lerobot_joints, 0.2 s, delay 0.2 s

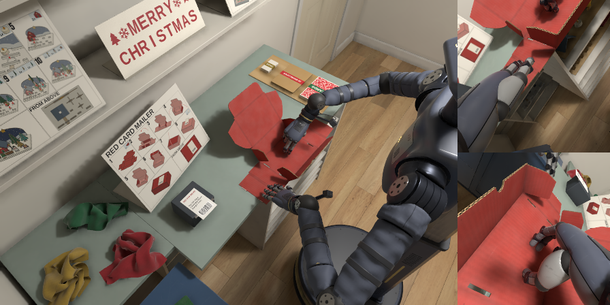R joints 33 44 -56 102 69 -51 -42, 470 -120 878, 15 0 -99, 18 98 2, 42, tips 14 23 123, 23 81 125, 6 79 125, -10 41 65, -21 40 59. L joints 21 62 -59 129 29 -52 33, 374 183 892, -2 3 -100, -82 58 3, 30, tips 55 -104 74, 27 -144 97, 5 -154 102, -17 -143 100, -39 -121 88. Torso joints 799. Base. Camera 268 816 2033, 29 -53 -79, -88 -48 0
{"right_j1.pos": 33.3, "right_j2.pos": 43.8, "right_j3.pos": -56.4, "right_j4.pos": 101.9, "right_j5.pos": 68.7, "right_j6.pos": -51.3, "right_j7.pos": -41.6, "right_grip.pos": 44, "right_thumb_x.pos": 14.4, "right_thumb_y.pos": 22.8, "right_thumb_z.pos": 123.1, "right_index_x.pos": 23.4, "right_index_y.pos": 81.1, "right_index_z.pos": 124.8, "right_middle_x.pos": 6.2, "right_middle_y.pos": 79.5, "right_middle_z.pos": 125.3, "right_ring_x.pos": -9.8, "right_ring_y.pos": 40.5, "right_ring_z.pos": 64.9, "right_little_x.pos": -20.9, "right_little_y.pos": 39.6, "right_little_z.pos": 58.7, "left_j1.pos": 21.1, "left_j2.pos": 62.0, "left_j3.pos": -58.7, "left_j4.pos": 128.5, "left_j5.pos": 29.2, "left_j6.pos": -51.7, "left_j7.pos": 32.7, "left_grip.pos": 31, "left_thumb_x.pos": 55.5, "left_thumb_y.pos": -103.6, "left_thumb_z.pos": 74.3, "left_index_x.pos": 26.8, "left_index_y.pos": -143.8, "left_index_z.pos": 96.6, "left_middle_x.pos": 4.6, "left_middle_y.pos": -153.5, "left_middle_z.pos": 101.9, "left_ring_x.pos": -17.1, "left_ring_y.pos": -142.8, "left_ring_z.pos": 100.4, "left_little_x.pos": -39.3, "left_little_y.pos": -120.8, "left_little_z.pos": 88.0, "t1.pos": 799.0, "forward.pos": 0.0, "left.pos": 0.0, "turn_left.pos": 0.0}

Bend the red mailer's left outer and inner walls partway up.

{"right_j1.pos": 33.0, "right_j2.pos": 43.6, "right_j3.pos": -56.9, "right_j4.pos": 100.4, "right_j5.pos": 68.5, "right_j6.pos": -51.2, "right_j7.pos": -42.5, "right_grip.pos": 52, "right_thumb_x.pos": 14.6, "right_thumb_y.pos": 14.5, "right_thumb_z.pos": 124.4, "right_index_x.pos": 23.4, "right_index_y.pos": 79.7, "right_index_z.pos": 125.1, "right_middle_x.pos": 6.1, "right_middle_y.pos": 79.7, "right_middle_z.pos": 125.4, "right_ring_x.pos": -9.8, "right_ring_y.pos": 40.5, "right_ring_z.pos": 64.2, "right_little_x.pos": -20.6, "right_little_y.pos": 39.7, "right_little_z.pos": 58.7, "left_j1.pos": -3.6, "left_j2.pos": 68.2, "left_j3.pos": -52.9, "left_j4.pos": 130.4, "left_j5.pos": -4.2, "left_j6.pos": -35.7, "left_j7.pos": 54.4, "left_grip.pos": 32, "left_thumb_x.pos": 56.3, "left_thumb_y.pos": -104.1, "left_thumb_z.pos": 74.3, "left_index_x.pos": 26.8, "left_index_y.pos": -143.8, "left_index_z.pos": 96.6, "left_middle_x.pos": 4.5, "left_middle_y.pos": -153.5, "left_middle_z.pos": 101.9, "left_ring_x.pos": -17.3, "left_ring_y.pos": -144.9, "left_ring_z.pos": 97.2, "left_little_x.pos": -40.3, "left_little_y.pos": -122.9, "left_little_z.pos": 84.9, "t1.pos": 798.4, "forward.pos": 0.0, "left.pos": 0.0, "turn_left.pos": 0.0}
